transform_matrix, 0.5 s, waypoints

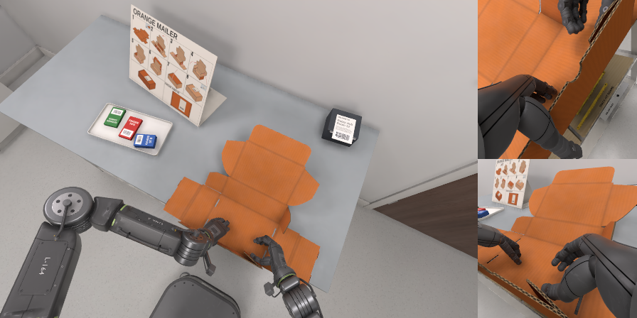R 474 -72 54, -13 70 -71, 98 18 0, 30, tips 14 18 105, 18 60 105, 3 61 106, -10 61 103, -23 63 92. L 445 58 24, -16 6 -98, -93 31 18, 81, tips 13 7 103, 18 -89 104, 3 -90 106, -11 -90 102, -24 -88 86. Base. Camera 419 -19 851, 35 16 -92, 47 -88 2
right matrix: -0.130 0.983 -0.129 0.474 0.695 0.184 0.695 -0.072 0.707 0.001 -0.707 0.054; gripper: 0.030; thumb: 0.014 0.018 0.105; index: 0.018 0.060 0.105; middle: 0.003 0.061 0.106; ring: -0.010 0.061 0.103; little: -0.023 0.063 0.092
left matrix: -0.317 -0.934 -0.164 0.445 -0.948 0.310 0.064 0.058 -0.009 0.176 -0.984 0.024; gripper: 0.081; thumb: 0.013 0.007 0.103; index: 0.018 -0.089 0.104; middle: 0.003 -0.090 0.106; ring: -0.011 -0.090 0.102; little: -0.024 -0.088 0.086
base: 0.000 0.000 0.000

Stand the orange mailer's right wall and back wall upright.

right matrix: -0.137 0.986 -0.093 0.477 0.687 0.162 0.708 -0.189 0.714 0.033 -0.700 0.054; gripper: 0.036; thumb: 0.013 0.013 0.105; index: 0.018 0.066 0.105; middle: 0.003 0.066 0.106; ring: -0.010 0.066 0.103; little: -0.023 0.068 0.092
left matrix: -0.320 -0.927 -0.196 0.445 -0.947 0.313 0.069 0.058 -0.003 0.208 -0.978 0.016; thumb: 0.012 0.006 0.103; middle: 0.005 -0.096 0.105
